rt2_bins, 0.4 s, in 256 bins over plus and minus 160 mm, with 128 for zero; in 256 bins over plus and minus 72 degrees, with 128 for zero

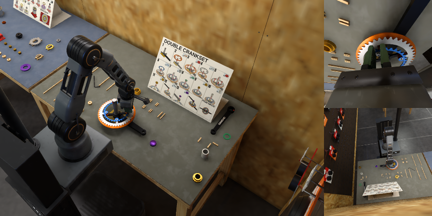R 392 -26 75, 1 0 -100, -89 -46 0, 15. Base. Camera -302 -723 1273, 51 36 -78, 58 -82 0

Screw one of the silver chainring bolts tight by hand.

0 134 136 129 128 128 216 216 128 128 128
